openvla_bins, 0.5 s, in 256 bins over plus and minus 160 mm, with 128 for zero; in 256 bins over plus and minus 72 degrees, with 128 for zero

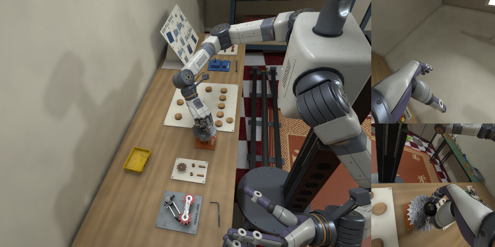R 82 2 1023, 11 68 72, 56 56 -61, 42, tips 15 17 124, 24 74 125, 6 75 125, -10 40 66, -21 39 60. L 107 167 434, -87 -40 29, 45 -42 79, 96, tips 15 12 123, 21 -106 124, 4 -106 125, -13 -107 122, -28 -104 102. Base. Camera 890, -9 -67 -74

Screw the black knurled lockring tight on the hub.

128 128 128 128 128 128 63 129 139 126 128 123 127 128 123 127 128 128 124 129 129 124 128 128 128 128 128 128 255 128 128 128 128 128 128 128 128 128 128 128 128 128 128 128 128 128 128
